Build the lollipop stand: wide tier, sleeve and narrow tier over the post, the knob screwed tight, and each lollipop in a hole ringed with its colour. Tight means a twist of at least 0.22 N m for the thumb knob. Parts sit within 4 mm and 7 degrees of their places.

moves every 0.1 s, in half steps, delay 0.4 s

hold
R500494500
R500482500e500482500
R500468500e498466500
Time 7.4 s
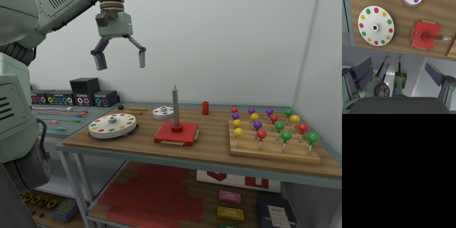C522 R464515385500600500599500487120e385498379

R500464500e498462500
R500476500e498474500
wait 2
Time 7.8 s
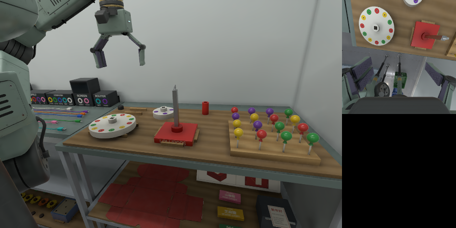C522 R464512385500600500599500487120e385496379

hold
hold
hold
B500496500
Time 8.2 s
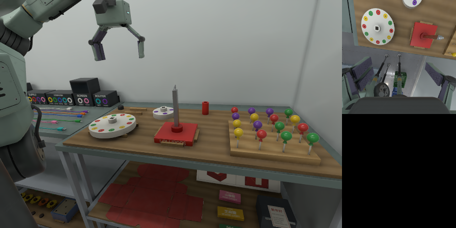C522 R464508385500600500599500487120e385490379

B500488500
B500478500
B500471500
B500465500
B500464500
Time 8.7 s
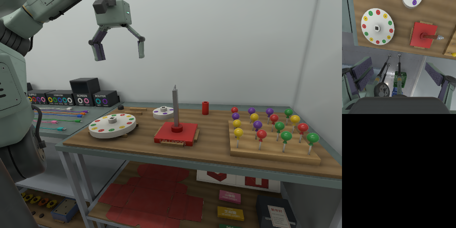C522 R464508385500600500599500487120e385491379

B500465500
B500470500
B500478500
B500489500
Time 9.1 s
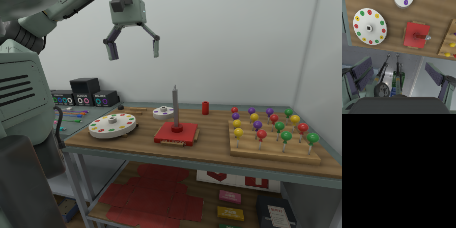C522 R477508383500600500599500487120e396491377

hold
hold
hold
hold
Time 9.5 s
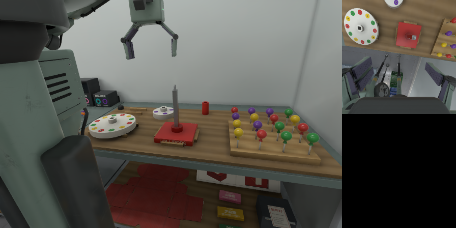C522 R489508382500600500599500487120e409490376

hold
hold
R504512500506500500460
R508526500514500497460
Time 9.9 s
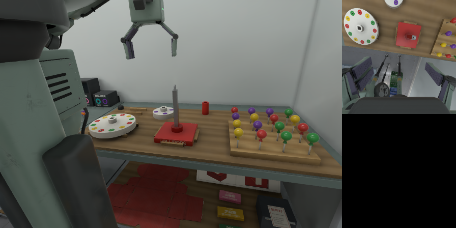C522 R488508382500600500599500487120e409490376

R512538498526500497460
R510540500534500497460
R510540500540500496460
R510538500542500494460
R510536500542500494461
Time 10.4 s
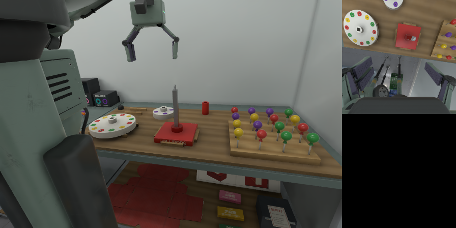C522 R489511382501600504599500487117e408491376

R508532500538500495500
R510524500528500497500
R512516498518500497500e508502508
R512508498e515510519
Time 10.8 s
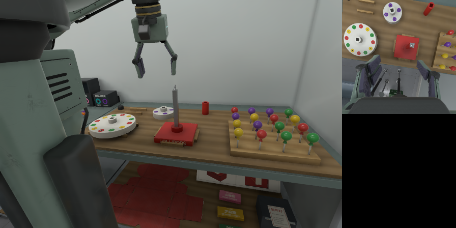C522 R491519382504595531599500488083e404491373

Re515514521
R502500500
hold
hold
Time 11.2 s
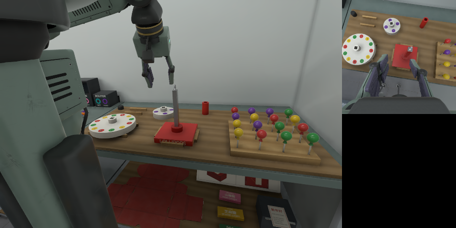C522 R493524382506586551599500488054e404490371

hold
hold
R484504509
R465508517
